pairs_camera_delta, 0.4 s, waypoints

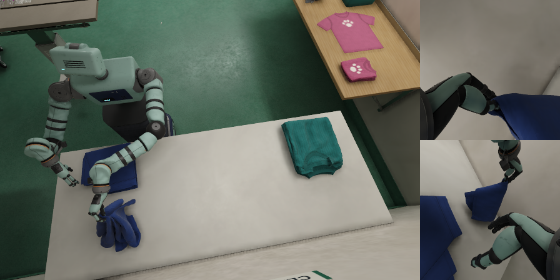R -666 178 948, -1 45 89, 57 73 -37, 65, tips 13 0 105, 18 78 106, 3 78 105. L -454 329 818, 10 85 52, 10 -53 84, 0, tips 13 -29 105, 18 -41 105, 3 -41 107. Base. Camera 1147, 0 -37 -93

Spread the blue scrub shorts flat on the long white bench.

R: position x=+0 y=+0 z=+0 rotation rx=+0.1 ry=+0.2 rz=+0.3 grip=-1 thumb thumb_x=+0 thumb_y=+0 thumb_z=+0 index index_x=+0 index_y=+0 index_z=+0 | L: position x=+18 y=-39 z=-56 rotation rx=+1.3 ry=+0.5 rz=+0.4 thumb thumb_x=+5 thumb_y=-41 thumb_z=-25 index index_x=-4 index_y=+27 index_z=-17 middle middle_x=+2 middle_y=+17 middle_z=-11 | base forward=+1 left=+1 turn_left=+0.0
